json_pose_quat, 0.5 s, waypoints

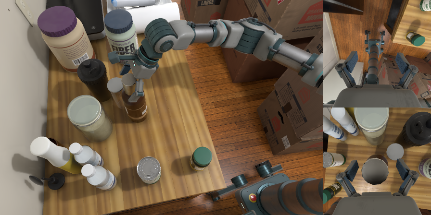R 584 -550 1147, 55 0 -84, -2 -100 -1, 96. L 451 -39 1223, 0 0 -100, 0 -100 0, 96. Base. Camera 604 -164 1750, -15 -41 -90, -93 36 -1
{"right": {"position": [0.584, -0.550, 1.147], "rotation": [0.001, -0.959, 0.010, -0.284], "gripper": 0.096}, "left": {"position": [0.451, -0.039, 1.223], "rotation": [0.001, -1.000, 0.000, 0.001], "gripper": 0.096}, "base": [0.000, 0.000, 0.000]}

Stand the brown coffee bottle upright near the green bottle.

{"right": {"position": [0.584, -0.549, 1.146], "gripper": 0.056}}
